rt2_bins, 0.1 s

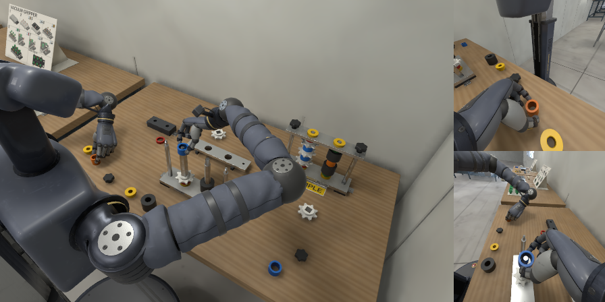R 440 18 202, -48 11 -87, 23 97 0, 21, tips 15 20 124, 16 67 125, 7 45 63, -10 43 56, -22 42 51. L 289 369 32, -46 17 -87, 35 94 0, 22, tips 15 -20 124, 15 -71 125, 7 -44 74, -10 -40 66, -21 -39 59. Camera -29 -520 849, 58 44 -69, 64 -77 4

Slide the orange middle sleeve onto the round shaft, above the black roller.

0 128 128 120 128 128 128 240 128 128 128 128 128 128 128 128 128 128 128 128 128 128 128 128 128 127 128 128 128 221 128 127 128 128 128 128 128 128 128 128 128 128 128 128 128
